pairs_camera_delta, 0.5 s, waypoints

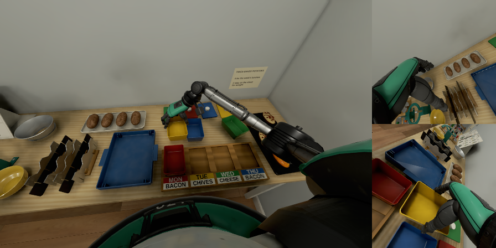R -49 2 618, -1 63 78, -99 9 -9, 93, tips 15 -8 124, 24 102 126, 6 98 125, -10 41 57, -22 42 52. L -483 -131 268, 0 64 77, 21 75 -63, 96, tips 15 12 123, 21 -106 124, 4 -106 125, -13 -107 122, -28 -104 102. Base. Head -12 50. Camera 609, 0 -63 -77

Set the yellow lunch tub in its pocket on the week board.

R: position x=+73 y=+70 z=-59 rotation rx=-0.5 ry=+0.7 rz=+0.9 grip=-15 thumb thumb_x=+0 thumb_y=+17 thumb_z=+3 index index_x=-1 index_y=-6 index_z=+2 middle middle_x=-1 middle_y=-8 middle_z=+1 ring ring_x=+0 ring_y=+3 ring_z=-2 little little_x=+1 little_y=-1 little_z=+0 | L: position x=+1 y=+0 z=-1 rotation rx=+0.0 ry=-0.1 rz=+0.1 | base forward=+0 left=+0 turn_left=+0.0
